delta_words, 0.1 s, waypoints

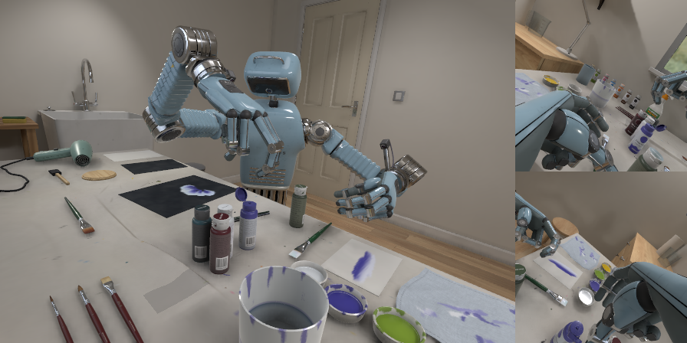R -14 117 484, -9 99 8, 75 12 -65, 72, tips 16 45 128, 26 133 127, 6 133 127, -9 63 72, -20 60 63. L 209 212 560, -92 34 19, 20 0 98, 62, tips 16 -50 128, 26 -128 127, 7 -128 127, -9 -63 72, -21 -60 63. Camera 293, 2 27 96, 100 -7 0

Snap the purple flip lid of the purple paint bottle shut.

R left 1 down 45 tipaway 0 open 1t500500500i500500500m500500500r500500500l501500500 L down 2 near 1 tipaway 0 open 1t500500500i500500500m500500500r500500500l501500500
